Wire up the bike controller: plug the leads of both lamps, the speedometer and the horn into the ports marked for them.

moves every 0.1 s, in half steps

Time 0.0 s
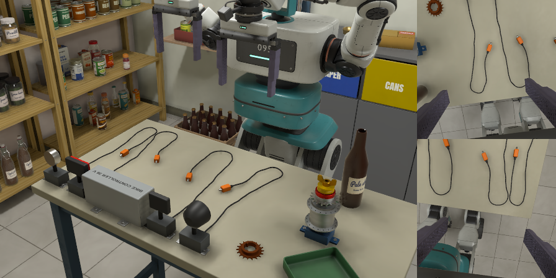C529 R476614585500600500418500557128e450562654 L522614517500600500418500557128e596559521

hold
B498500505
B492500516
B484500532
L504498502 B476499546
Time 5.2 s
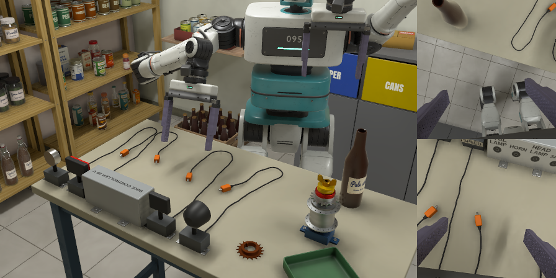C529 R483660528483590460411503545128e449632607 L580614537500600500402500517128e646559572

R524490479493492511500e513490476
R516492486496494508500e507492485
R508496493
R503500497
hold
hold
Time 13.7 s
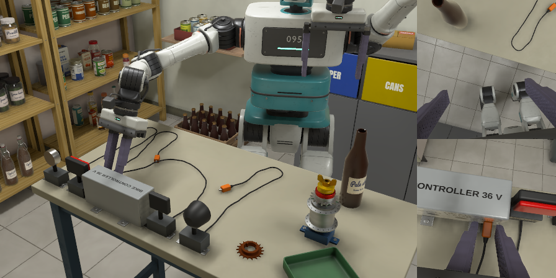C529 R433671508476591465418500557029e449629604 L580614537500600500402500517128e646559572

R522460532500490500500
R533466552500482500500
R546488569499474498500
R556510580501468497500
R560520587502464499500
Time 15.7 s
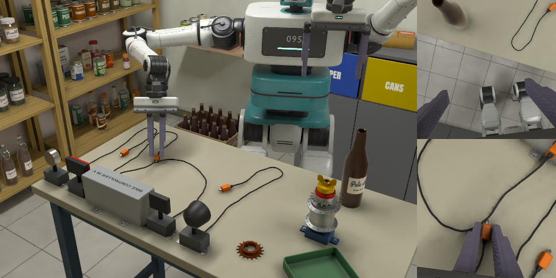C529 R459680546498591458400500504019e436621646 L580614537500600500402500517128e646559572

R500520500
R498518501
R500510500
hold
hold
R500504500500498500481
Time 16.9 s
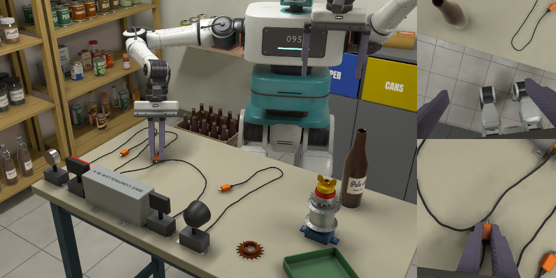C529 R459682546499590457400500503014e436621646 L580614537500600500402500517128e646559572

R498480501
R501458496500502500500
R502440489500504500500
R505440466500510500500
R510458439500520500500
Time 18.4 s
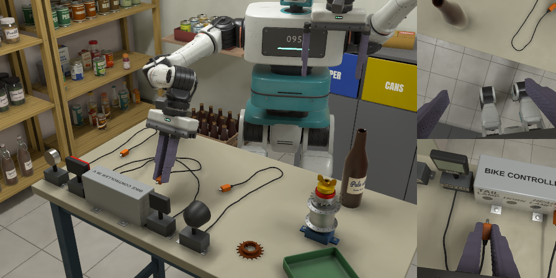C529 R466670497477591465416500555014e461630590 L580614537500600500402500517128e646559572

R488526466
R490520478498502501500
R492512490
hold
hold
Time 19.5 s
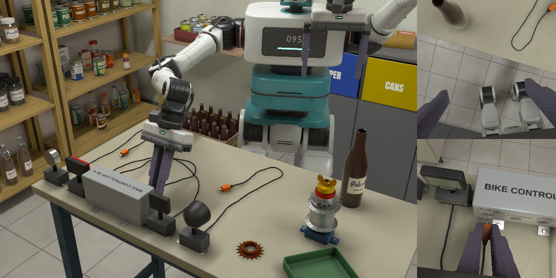C529 R463674490476591465418500557014e466629586 L580614537500600500402500517128e646559572

R491498486
R492500488
R488500485
R486498479
R486498479
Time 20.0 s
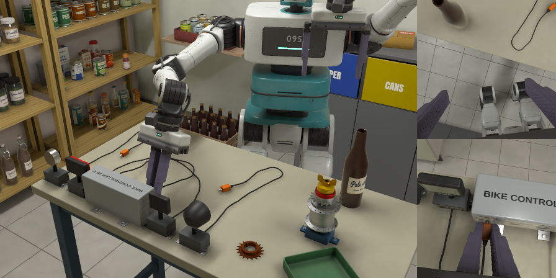C529 R462674488477592468418500557014e469627583 L580613538500600500402500517128e646559572

hold
hold
R487498481491500505500
R487500481487500507500
R487500481487500507500
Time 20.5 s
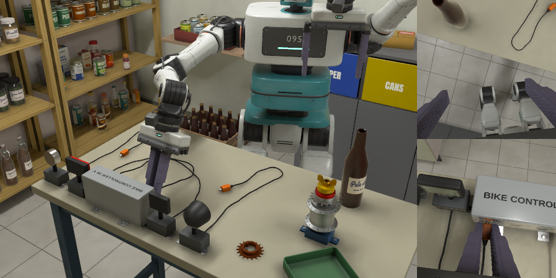C529 R461674488476591467418499557014e469627583 L580613538500600500402500517128e646559572

R487500481487498507500
R487500481487500507500
R487500481487500507500
R487500481489500506500
R487500481489500506500
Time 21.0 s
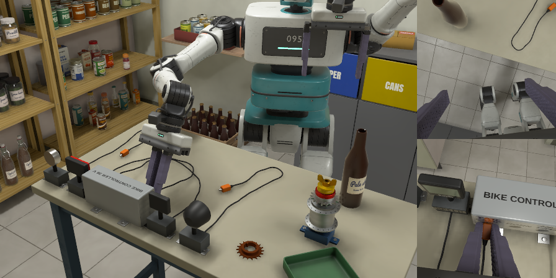C529 R461674488473589462418499557014e467629585 L580613538500600500402500517128e646559572

R487500481487500507500
hold
R487500481491498505500
hold
hold
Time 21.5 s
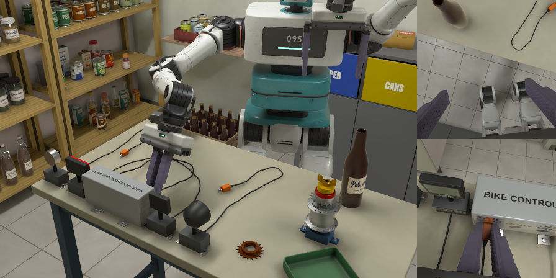C529 R461674487472587460418499557014e466630586 L580613538500600500402500517128e646559572

R495500491
R501500497
R502500499492500503500
R502498499
R502498499
hold
R502498499498500501514
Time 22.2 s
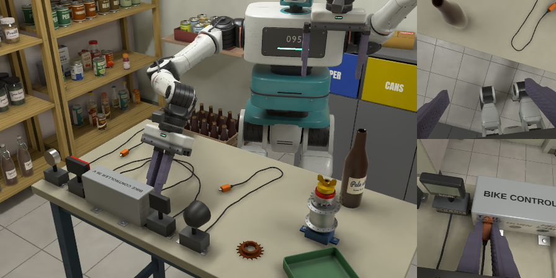C529 R461674487471586457418500557014e464631588 L580614537500600500402500517128e646559572

hold
R501498497
hold
hold
hold
hold
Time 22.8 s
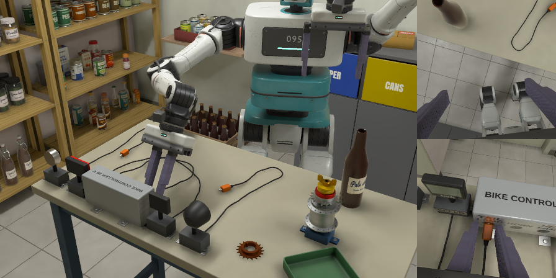C529 R461674487470585457418500557028e464631588 L580614537500600500402500517128e646559572

hold
hold
R501486504
R507472508
R523460517502506499500
R543462525504512499500
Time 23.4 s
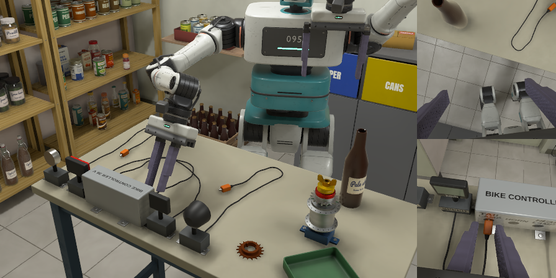C529 R465668490469586458420500559028e464629588 L580614537500600500402500517128e646559572

R568480529503518497500e523502481
R583502532505524496500
R590516534505528496500e539502471
R592514533505528496500e538484470
R592514533504528494500e536470470
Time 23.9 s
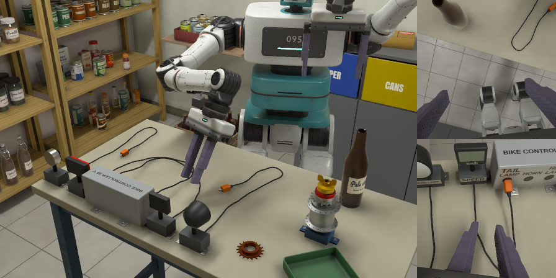C529 R488669499464588469436500577028e472628582 L580614537500600500402500517128e646559572

R592514533504528494500e541470471
R586514533504526494500e545478471
R578514530504524494500e543482476
R559510522502518495500e530476483
R538506512502512495500e521480488
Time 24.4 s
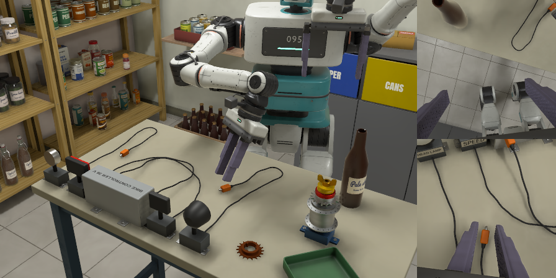C529 R508672506462590480453500588028e482621575 L580614537500600500402500517128e646559572

R517502507501506497500e511490494
R505502502
hold
hold
hold
R500516500
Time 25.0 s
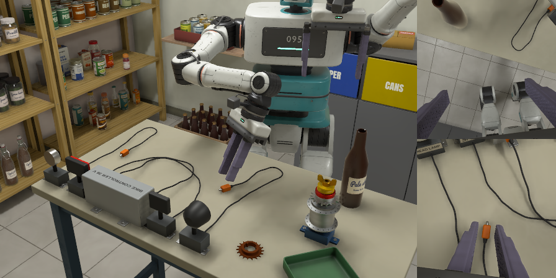C529 R509672507462590481455500589028e484620574 L580614537500600500402500517128e646559572

R498532501
R498540501
R499538503
R501530502
R500520500
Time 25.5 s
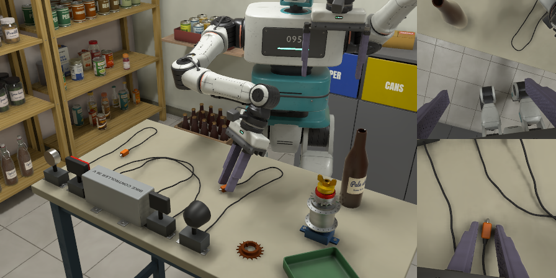C529 R509681507462590481455500589028e483625575 L580614537500600500402500517128e646559572

hold
R500504500
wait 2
R500504500502498499472
hold
R500504500500500500500
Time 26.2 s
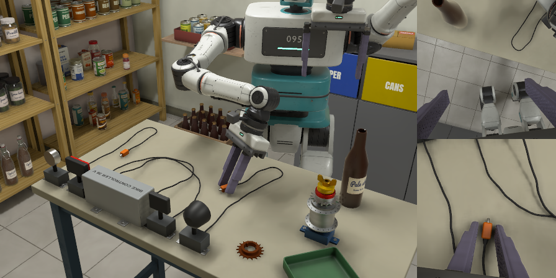C529 R509682507462591481454500589028e483625575 L580614537500600500402500517128e646559572

hold
hold
hold
hold
hold
R498494501
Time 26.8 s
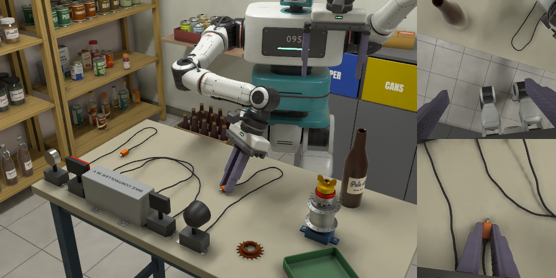C529 R509682507462590480454500589014e483625575 L580614537500600500402500517128e646559572

R498480501
R496458499
R487440500500498500500
R468440501500492500500e468454511
R442456504500486500500e444458526
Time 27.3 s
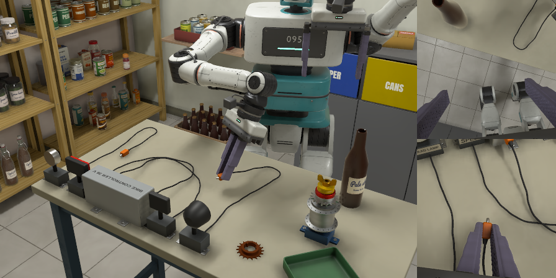C529 R506671507463590479452500588014e480618576 L580614537500600500402500517128e646559572

R419476505500482500500e432482537
R408492505500480500500
R404500504500478500500
R404500504500478500500
R404498504500478500500
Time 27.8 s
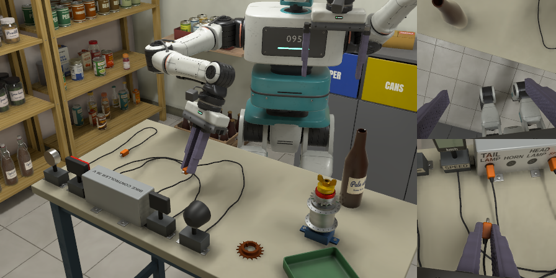C529 R481668508468590472436500577014e461616588 L580614537500600500402500517128e646559572

R404500504500478500500
R404500504500478500500
R406500504501480502500e462510549
R414502503501482502500
R430508499500484500500
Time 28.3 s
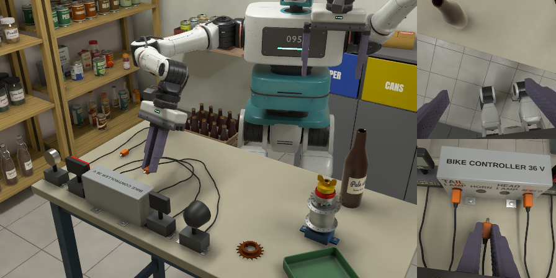C529 R456668509474591467422500562014e449617602 L580614537500600500402500517128e646559572

R444514492498488501500
R458522483
R471524483501498502500
R485520486
R492512490
